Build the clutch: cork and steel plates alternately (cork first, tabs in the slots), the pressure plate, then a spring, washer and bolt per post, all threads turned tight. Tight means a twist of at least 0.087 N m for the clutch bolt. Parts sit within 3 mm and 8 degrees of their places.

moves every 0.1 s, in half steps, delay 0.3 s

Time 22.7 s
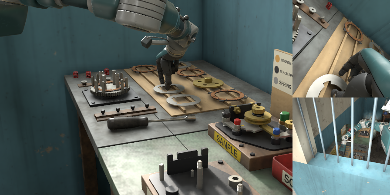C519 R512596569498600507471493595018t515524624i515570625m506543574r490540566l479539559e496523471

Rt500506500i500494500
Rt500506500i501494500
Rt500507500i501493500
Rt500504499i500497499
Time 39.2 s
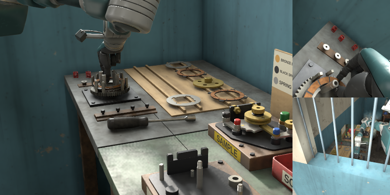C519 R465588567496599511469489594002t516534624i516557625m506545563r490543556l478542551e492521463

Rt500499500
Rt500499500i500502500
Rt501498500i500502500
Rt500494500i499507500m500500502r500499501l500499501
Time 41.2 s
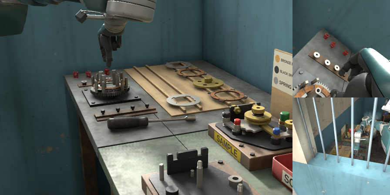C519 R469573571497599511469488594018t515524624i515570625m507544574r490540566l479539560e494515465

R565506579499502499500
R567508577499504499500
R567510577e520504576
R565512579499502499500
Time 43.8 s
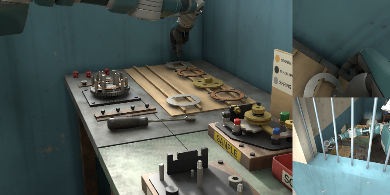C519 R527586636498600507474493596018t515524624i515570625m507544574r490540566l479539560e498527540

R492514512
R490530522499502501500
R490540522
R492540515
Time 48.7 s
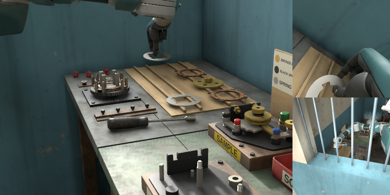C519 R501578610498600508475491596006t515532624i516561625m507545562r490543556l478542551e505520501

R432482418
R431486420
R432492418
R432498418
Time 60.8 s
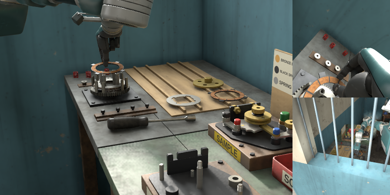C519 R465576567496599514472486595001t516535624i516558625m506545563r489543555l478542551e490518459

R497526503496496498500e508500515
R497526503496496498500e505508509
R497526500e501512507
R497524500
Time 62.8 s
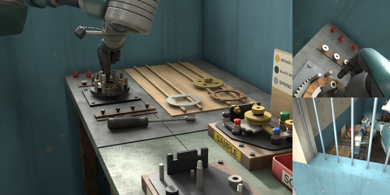C519 R465587567497599510469490595014t515527624i515566625m506545565r490541557l478541552e492521463

Rl501500503
Rr500499503
R499496501m500500501
R499476501l500500501
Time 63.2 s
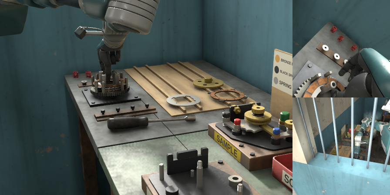C519 R465587567497599510469490595018t515524624i515570625m506543573r490541564l478539558e492521463

R500454500
R512436492
R529432482
R558458466497502500500
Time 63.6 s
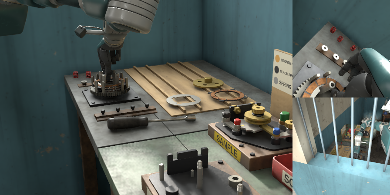C519 R466583567497599510469490594018t515524624i515570625m506543574r490540566l479539559e492519462

R582488453
R595506447497502500500
R595512447499504499500
R593516448499504499500
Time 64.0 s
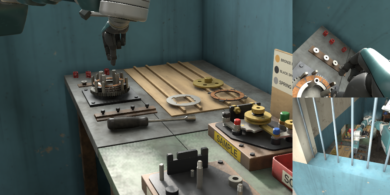C519 R475573562497600509470491595018t515524624i515570625m506543574r490540566l478539560e486514454

R593518448
R596520449497502500500
R593520448497504500500
R588524451e505496503
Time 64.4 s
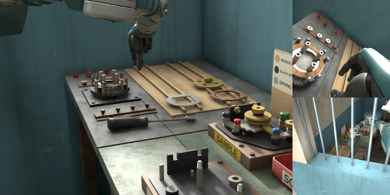C519 R496576550498600508472491596018t515524624i515570625m506543574r490540566l478539560e481514448

R580528455497502497500e509500510
R557530471
R526534484
R509522495
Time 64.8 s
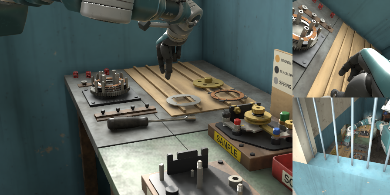C519 R516581539497600507474492596018t515524624i515570625m506543574r490540566l478539560e482514449

hold
hold
hold
hold
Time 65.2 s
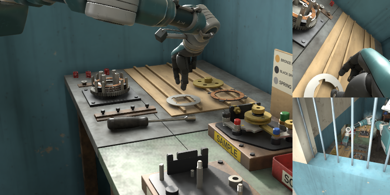C519 R522586536498600507474493596018t515524624i515570625m506543574r490540566l478539560e483515451

R494514514
R490530525
R492542524
R495542515
R495532507
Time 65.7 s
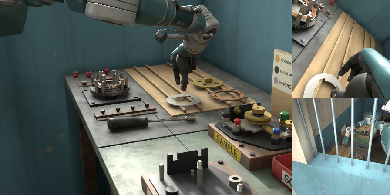C519 R522588538498600507474493596018t515524624i515570625m506543574r490540566l478539560e485516452

R494518503
R496506501
hold
hold
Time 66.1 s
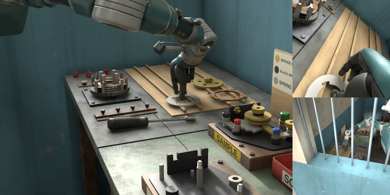C519 R521596540498600506474493596018t515524624i515570625m506543574r490540566l478539560e486519455

Rt500505500i500495500
R497502500
Ri500495500
Rt500505500i500495500
Rt500505500i500495500
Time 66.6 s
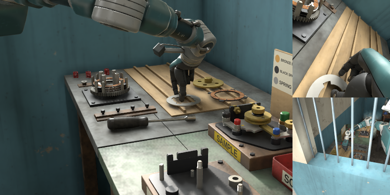C519 R521596540499600506474494596016t515524624i515568626m506543574r490540566l478539560e486519455

Rt500505500i500494500
Rt500506500i501494500
Rt500506500i500498500
Rt500505498i501495498
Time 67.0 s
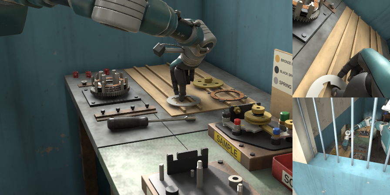C519 R521596540499600506474494596010t515528625i515562626m506543574r490540566l478539560e486519455

Rt501512496i502489496m500500498r500500498l501500498
Rt502518494i503483494m500500497r500500497
Rt502519494i503483494m500500497l501500497
Rm500500497r500500497
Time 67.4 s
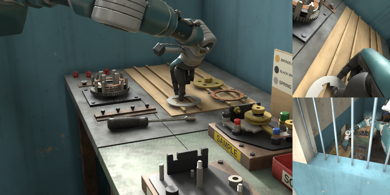C519 R521596540499600506474494596007t515529625i516560626m506543574r490540566l478539560e486519455

Rm500500497r500500497l501500497
Rm500500497r500500497
Rm500500497r500500497l500500498
Rm500500497r500500497l500500498
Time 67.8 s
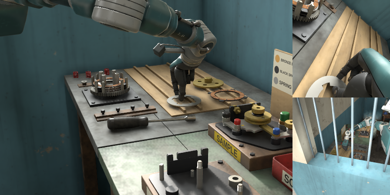C519 R521596540499600506474494596006t515530624i517559625m506543570r490540563l479539556e486519455

R496496501
R496484501m500500497r500501498l500501498
R490464504
R478440509
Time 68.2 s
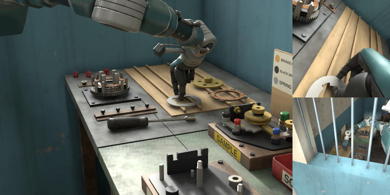C519 R521596540498600506474494596006t515531624i517559626m507544566r490540559l479539553e486519455

R456432520501498501500m500501498r500501499l500501499
R432440532
R413450541
R408450545503500500500t503518495m500501500r499501499l500501499e492484488
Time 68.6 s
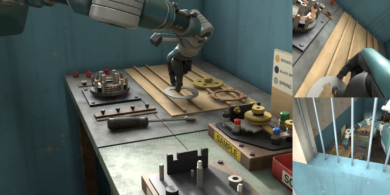C519 R517586543498600507474493596006t515530624i517559626m507544564r490541558l479540552e484516452

R406454544e497486497
R404462546503498500500e503494503
R401474546e509498510
R400484547501498501500e517502519
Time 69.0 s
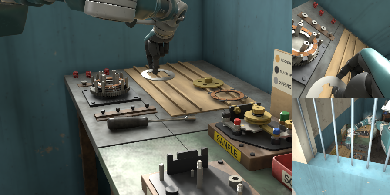C519 R498576551498600508473492596007t515531625i517559626m507545563r490542556l478542551e483513450

R400492547e525502531
R404498546501500501500
R420508537
R448522523
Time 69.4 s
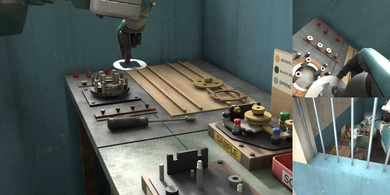C519 R477572561498600509472491596007t516531625i517559626m507545563r490542556l478542551e487513455

R475524511
R490514504
hold
hold
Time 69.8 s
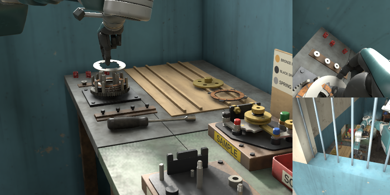C519 R466575567497600509472490596007t516531625i517559626m507545563r490542556l478542551e491516461

R497504500502500496500
R497510500505502493500
R497512500503502495500
R497512500
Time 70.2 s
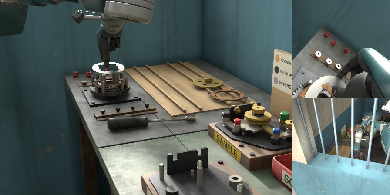C519 R466576567498599510472490596007t516531625i517559626m507545563r490542556l478542551e491516461

R499514501
R499514501t503518494r500501499
R497512500
R496510501
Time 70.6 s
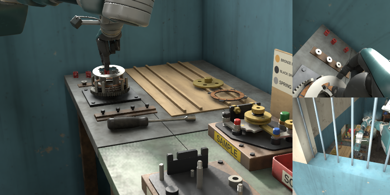C519 R466579567500599512473489596007t516531625i517559626m507545563r490542556l478542551e491518461

R496506501
hold
hold
R497508503496500498500
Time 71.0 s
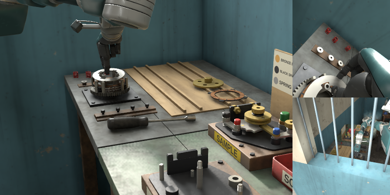C519 R466581567500599512473489596007t517531625i517559626m507545563r490543556l478542550e491519461

R497516503492500497500
R497518503489502497500
R497518503488502495500
R496518504489500494500
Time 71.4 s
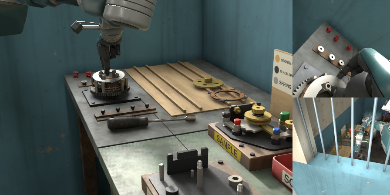C519 R466583567501600509473492596007t517531625i517559626m507545563r490543556l478542550e492520463

R496516504492500497500
R497510503496500498500
R497502500497500500500
hold
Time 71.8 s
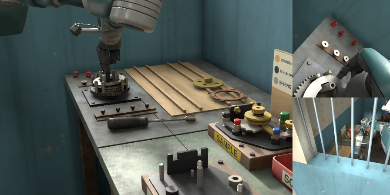C519 R466587567504600501473500596007t517531625i517559626m507545563r490543556l478542550e494522467

hold
Rt501514496i501487496
Rt500505499i500496499
Rt500499500i500501500
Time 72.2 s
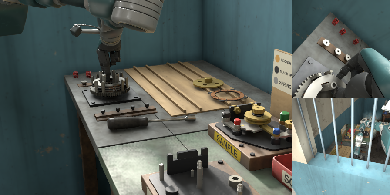C519 R466588567504600500473501596007t517531625i517559626m507545563r490543556l478542550e495522468

hold
Rt500498500i500501500
Rt500498500i500502500
Rt500495500i500507500m500499502r500499501l500499501
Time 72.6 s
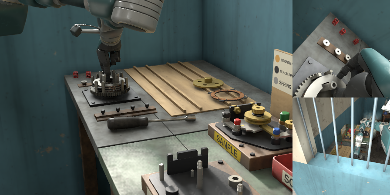C519 R466588567504600500473501596009t516529625i516561626m507545563r490543556l478542550e495522468

Rt500494499i500508499m500501504r500499502l501497503
Rt499497499i499506499m500500505r500500505l500499504
Rt499499500m500500506r500499504l501498504
Ri499501500m500499505r500499507l501499505
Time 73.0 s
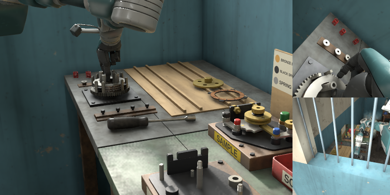C519 R466588567504600500473501596016t516525625i516567626m507545565r490542557l478541552e495522468

Rl501499504
R497498503m500500502r500499504l500500503
R496480501m500500502r500500502
R497456500l500500501
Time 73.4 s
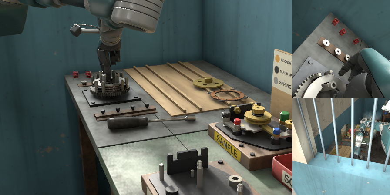C519 R466588567504600500473501596019t515523625i515570625m507544571r490541564l479539557e495522468

R506432497r500500501
R520424495m499499501e494454481
R552450486501500501500
R582484478m500499501
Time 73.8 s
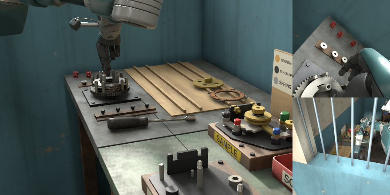C519 R466579567504600500473501596019t515523625i515570625m507544573r490540566l478539559e494518467

R598502471504498502500m500500501
R601506472505498503500
R601508474505498503500
R599510476504498502500
